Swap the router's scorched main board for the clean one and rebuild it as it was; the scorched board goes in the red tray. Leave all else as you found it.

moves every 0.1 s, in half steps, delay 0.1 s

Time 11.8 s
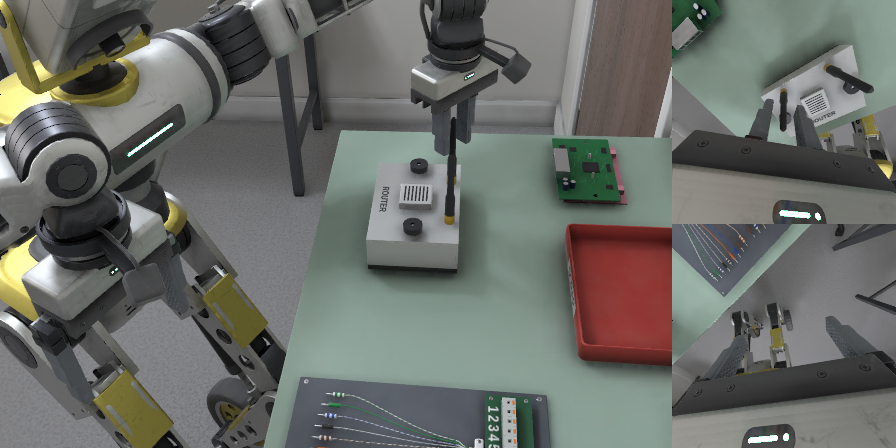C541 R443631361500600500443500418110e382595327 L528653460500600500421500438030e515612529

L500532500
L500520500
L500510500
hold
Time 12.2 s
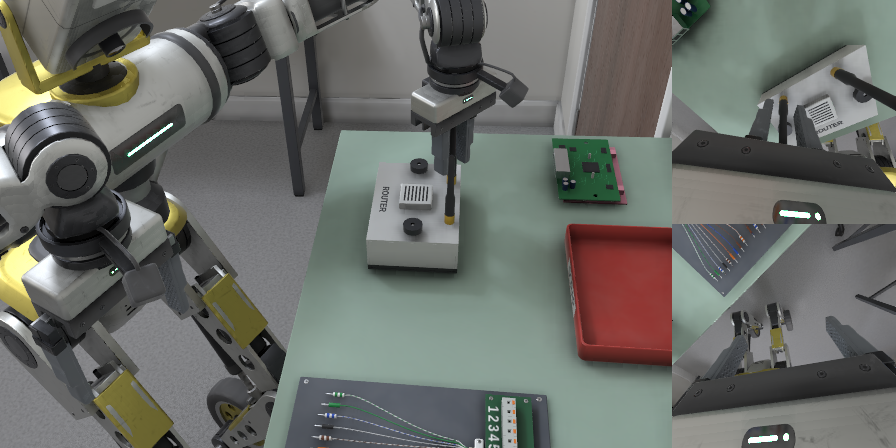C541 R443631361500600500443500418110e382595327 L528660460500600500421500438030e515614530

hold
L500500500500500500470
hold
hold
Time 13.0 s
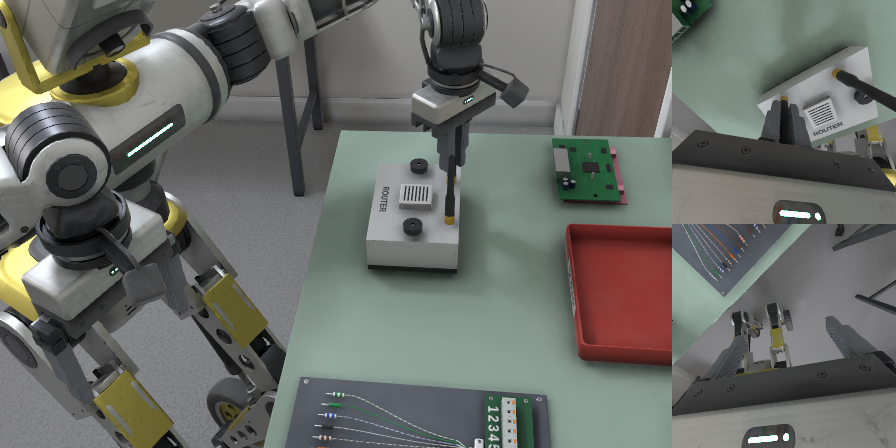C541 R443631361500600500443500418110e382595327 L528660460500600500425500434011e515614530

L500500500500458500500
L500500500500484500500
hold
hold
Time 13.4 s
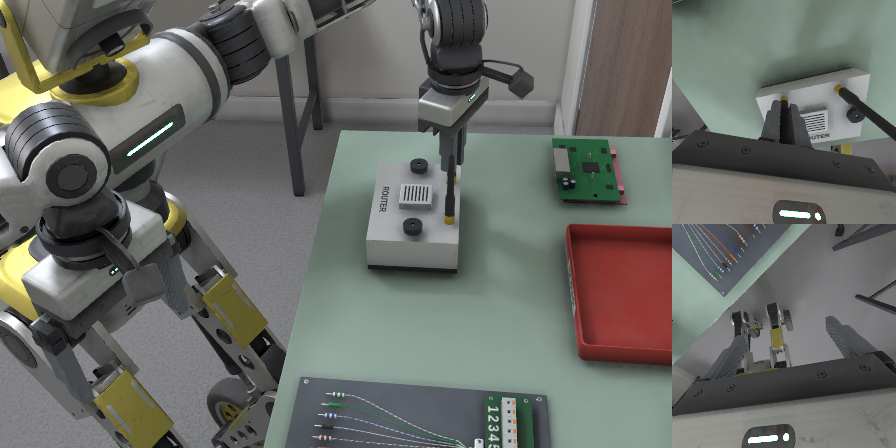C541 R443631361500600500443500418110e382595327 L528660460500600500444500417011e515614530

L500500500498458501500
L500500500498416501500
L499500498500402500500
L499500498500400500500
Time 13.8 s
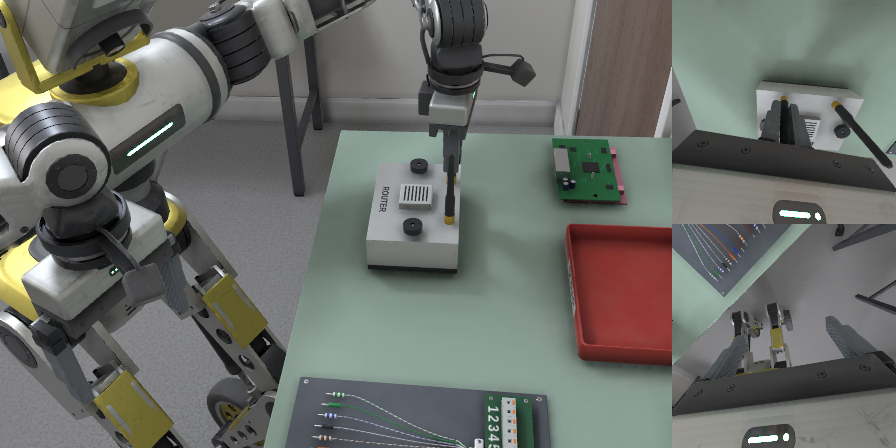C541 R443631361500600500443500418110e382595327 L528660460500600500481500402011e514614530

L499500498498398501500e498494501
L499500498498398501500
L499500498498400501500
L499500498498400501500
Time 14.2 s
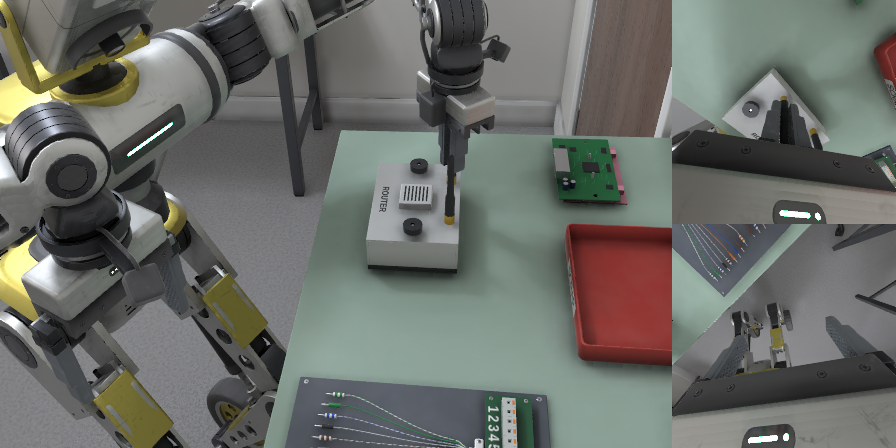C541 R443631361500600500443500418110e382595327 L528660460500600500555500416011e514613530

L499500498498400501500
L499500498498398501500e498494501
L499500498498398501500
L499500498498400501500
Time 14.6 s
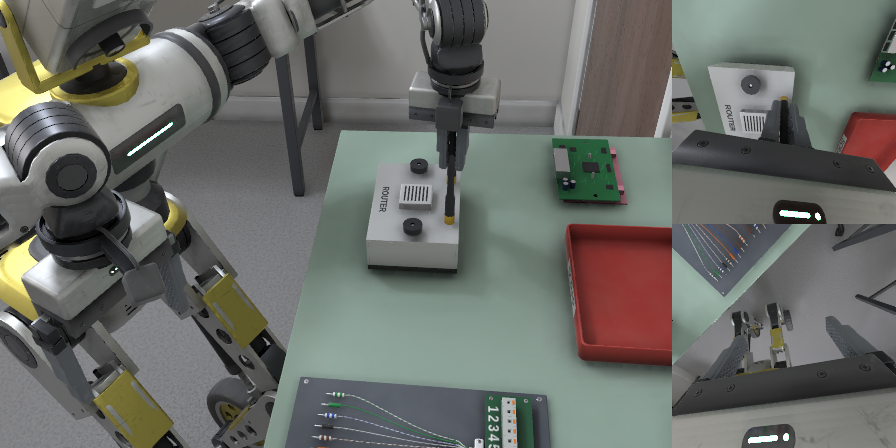C541 R443631361500600500443500418110e382595327 L528660460500600501599500488011e514612530

L499500498498400501500
L499500498498398501500
L501500498499398498500e499496502
L501500498499400498500
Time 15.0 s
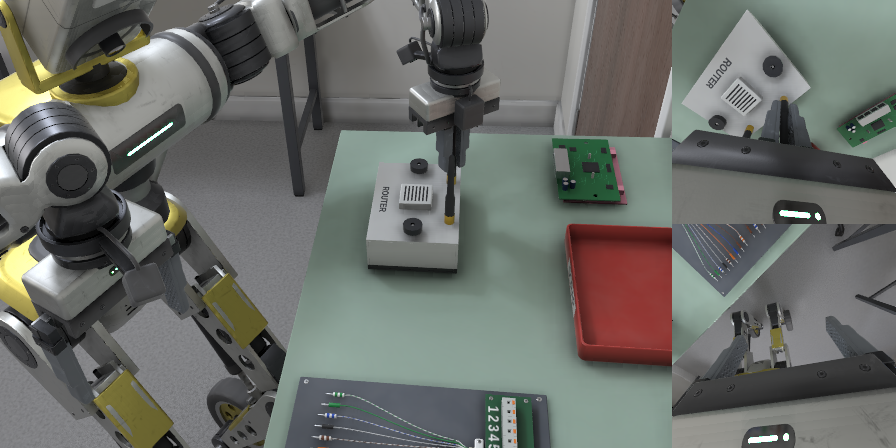C541 R443631361500600500443500418110e382595327 L528660460500600501580500560011e514612530

L501500498498400499500
L501500498499398498500
L501500498500398500500e499492502
L502500499500400500500
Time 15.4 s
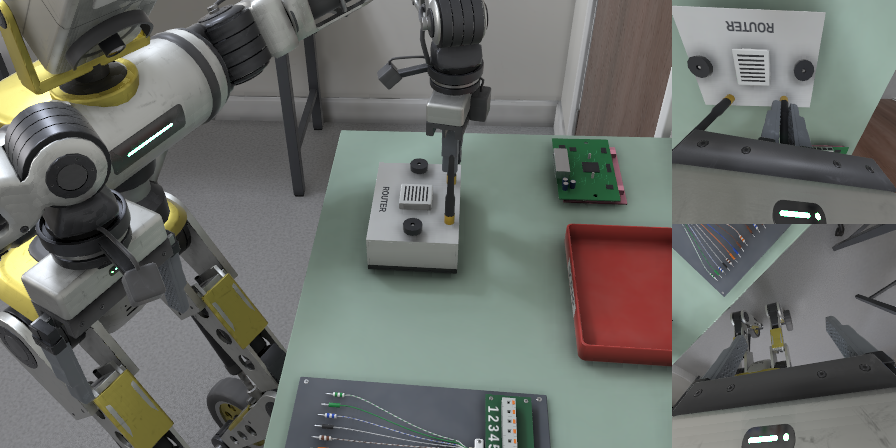C541 R443631361500600500443500418110e382595327 L528660460500600500515500599011e514612530

L502500499500400500500
L502500499500398500500
L502500499500398500500
L500500500500400500500
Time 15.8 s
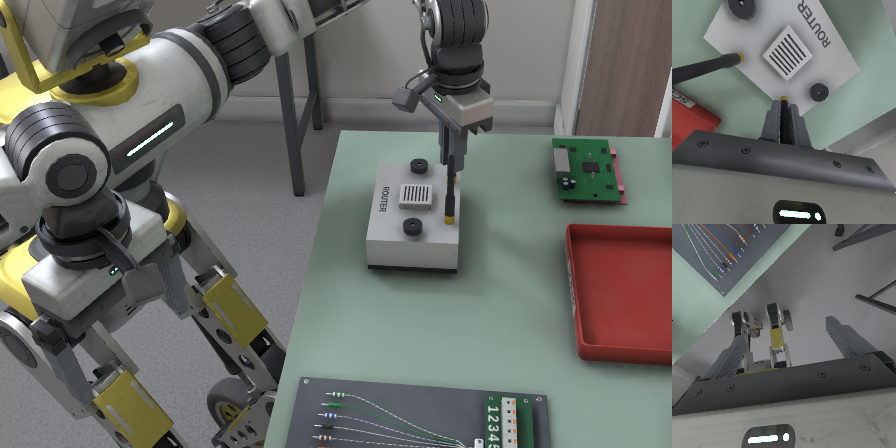C541 R443631361500600500443500418110e382595327 L528660460500600500443500582011e514612530

L500500500500400500500e498492501
L500500500500406500500
L500500500500440500500
hold
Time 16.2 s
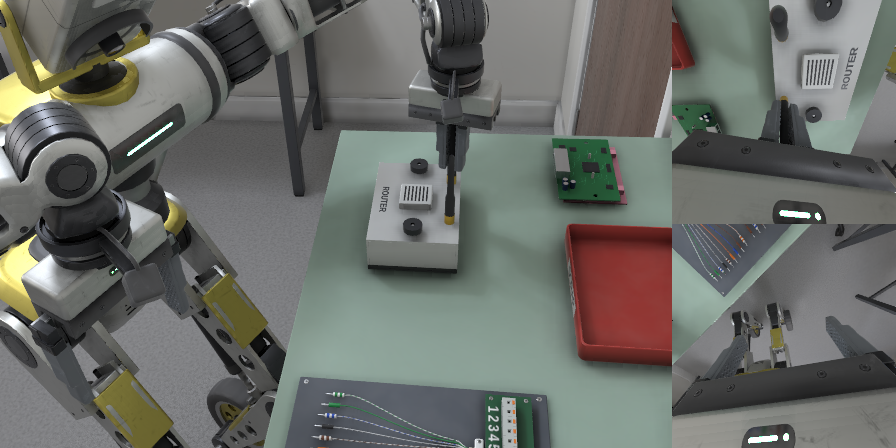C541 R443631361500600500443500418110e382595327 L528660460500600500406500534011e514611530

hold
hold
L500500500500500500511
hold
hold
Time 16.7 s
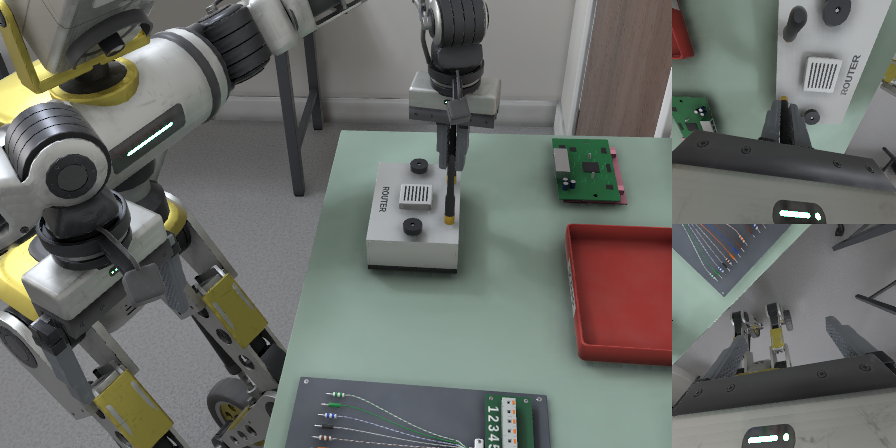C541 R443631361500600500443500418110e382595327 L528660460500600500405500531014e514611530

hold
L500500500500524500500
L500500500500568500500
L500500500500598500500
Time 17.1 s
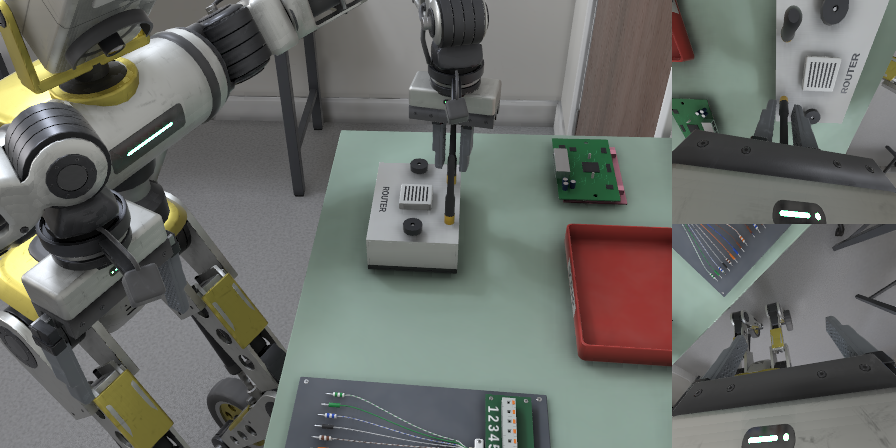C541 R443631361500600500443500418110e382595327 L528660460500600500410500544022e514611530

L500500500499606498500
L500500500500606500500e499498502
L500500500500606500500
L502500499500608500500
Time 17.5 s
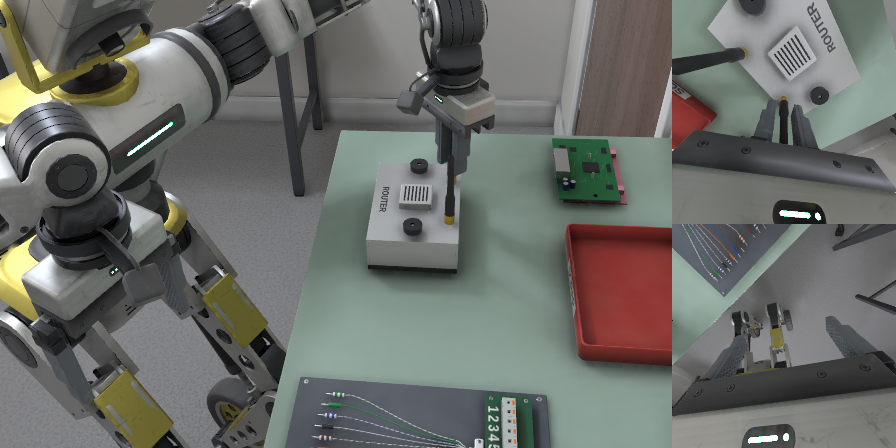C541 R443631361500600500443500418110e382595327 L528660460500600500469500595022e514611530

L500500500500608500500
L500500500500606500500
L500500500500606500500e500500500
L500500500500608500500
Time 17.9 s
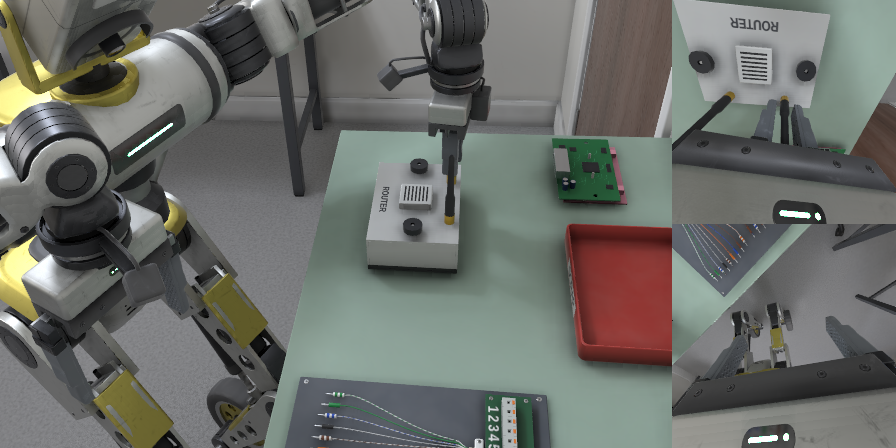C541 R443631361500600500443500418110e382595327 L528660460500600500548500588022e514612530

L500500500499608498500
L500500500500606500500e499498502
L500500500500606500500
L500500500500608500500
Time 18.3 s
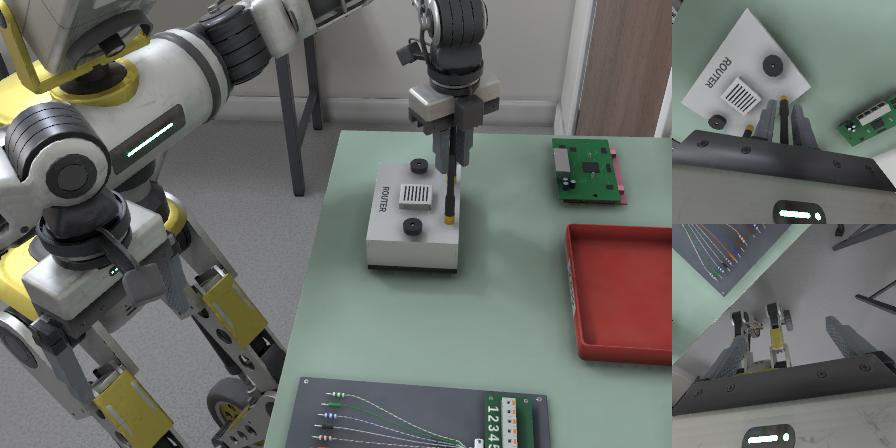C541 R443631361500600500443500418110e382595327 L528660460500600500594500535022e514612530

L500500500500608500500
L500500500500606500500
L500500500500606500500e500500500
L500500500500608500500
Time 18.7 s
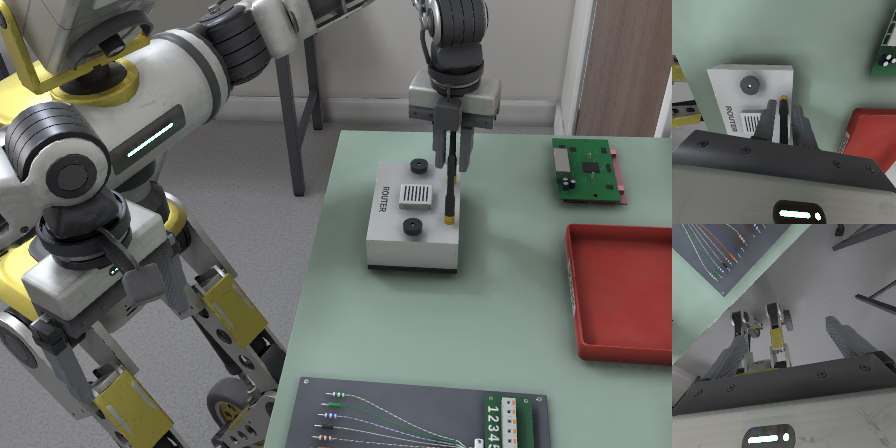C541 R443631361500600500443500418110e382595327 L528660460500600500589500455022e514613530

L500500500500608500500
L500500500500606500500
L500500500500606500500e499494498
L500500500500606500500
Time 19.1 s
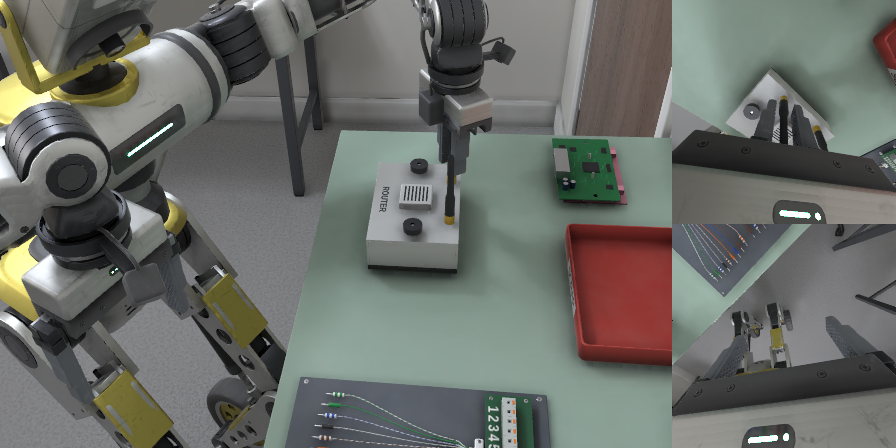C541 R443631361500600500443500418110e382595327 L528660460500600500519500402022e514613530

L500500500500608500500
L500500500500608500500
L500500500500606500500
L500500500500582500500
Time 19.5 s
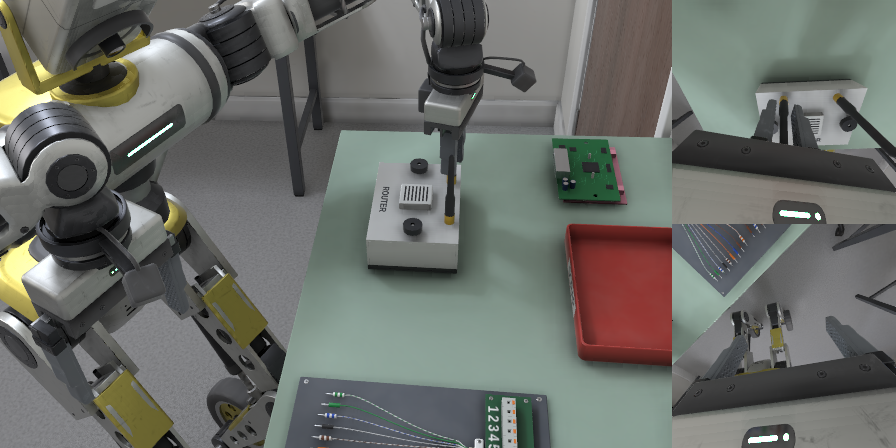C541 R443631361500600500443500418110e382595327 L528660460500600500441500419022e515614530

L500500500500540500500
hold
hold
L500500500500500500486
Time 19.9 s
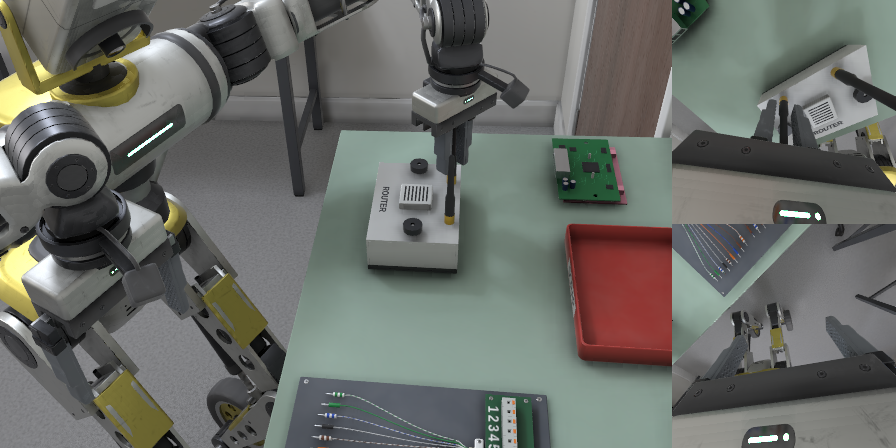C541 R443631361500600500443500418110e382595327 L528660460500600500421500438022e515614530

hold
hold
hold
L500500500500492500496
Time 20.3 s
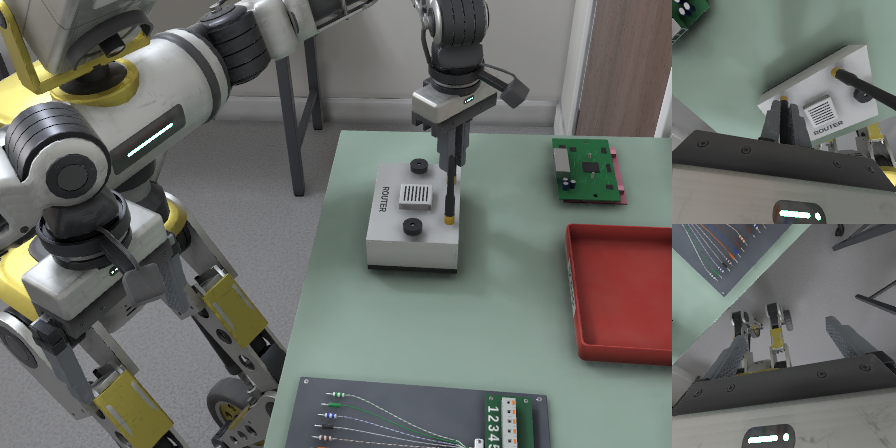C541 R443631361500600500443500418110e382595327 L528660460500600500421500438012e515614530

L500500500500454500500
L500500500500414500500e498492501
L500500500500396500500
L500500500500394500500
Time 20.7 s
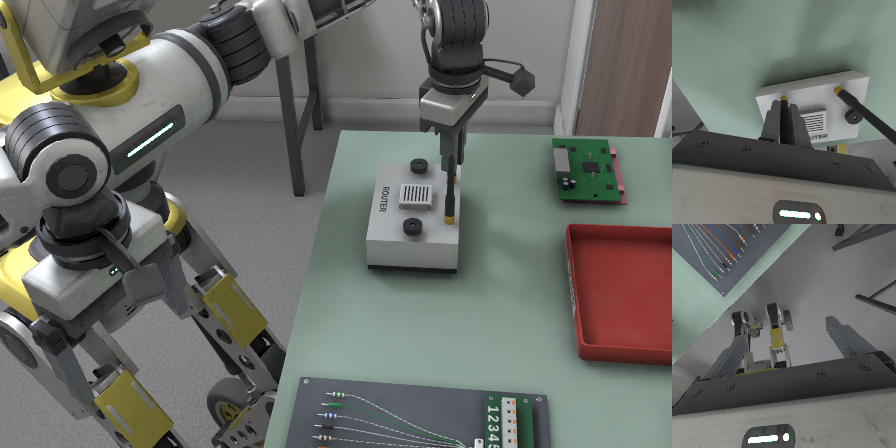C541 R443631361500600500443500418110e382595327 L528660460500600500455500411012e515614530

L500500500500394500500
L500500500500392500500
L499500498500392500500e500494500
L499500498500394500500
